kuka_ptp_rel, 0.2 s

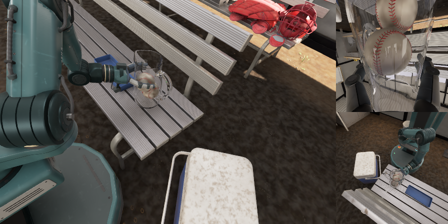R joints 20 -77 52 127 -100 74 88, 529 75 536, 89 -37 -26, 38 92 0, 97, tips 0 -53 123, 10 59 124, -10 56 124. Torso joints 285. Camera 247 -320 982, 43 40 -81, 76 -64 8

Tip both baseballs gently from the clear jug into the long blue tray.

PTP_REL {A1 -1.07, A2 0.52, A3 0.02, A4 0.50, A5 -0.08, A6 0.36, A7 -3.45}
GRIP(82.1)
